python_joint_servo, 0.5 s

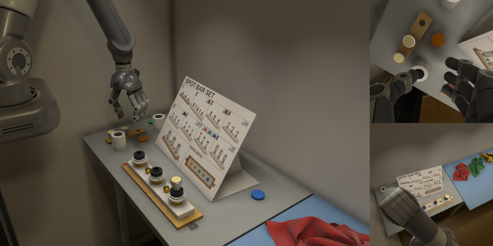R joints -38 31 -14 127 11 27 56, 435 177 141, 0 -1 -100, 61 -79 1, 49, tips 0 -37 176, 30 34 178, 0 35 178, -30 34 178. Torso joints 868. Camera 76 -922 664, 43 78 -45, 87 -49 -2
arm.servo_j([-0.671, 0.547, -0.249, 2.220, 0.185, 0.478, 0.970])
arm.gripper.move(0.049)
arm.move_thumb(0.000, -0.037, 0.176)
arm.move_index(0.030, 0.034, 0.178)
arm.move_middle(0.000, 0.035, 0.178)
arm.move_ring(-0.030, 0.034, 0.178)
torso.move(0.868)

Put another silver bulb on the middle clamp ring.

arm.servo_j([-0.765, 0.722, -0.189, 2.070, 0.225, 0.438, 1.031])
arm.gripper.move(0.048)
